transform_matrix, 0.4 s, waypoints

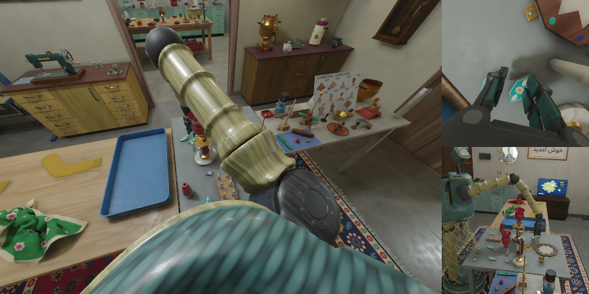R 791 -505 59, 0 -1 -100, -97 -22 1, 40. Base. Head -48 49. Camera 103 -58 817, 44 -48 -76, -74 -67 0
matrix: 0.224 -0.974 -0.004 0.791 -0.974 -0.224 -0.006 -0.505 0.005 0.006 -1.000 0.059; gripper: 0.040
base: 0.000 0.000 0.000
head: -0.832 0.863

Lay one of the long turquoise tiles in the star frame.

matrix: 0.055 -0.998 -0.004 0.772 -0.998 -0.055 -0.004 -0.499 0.004 0.004 -1.000 0.061; gripper: 0.055
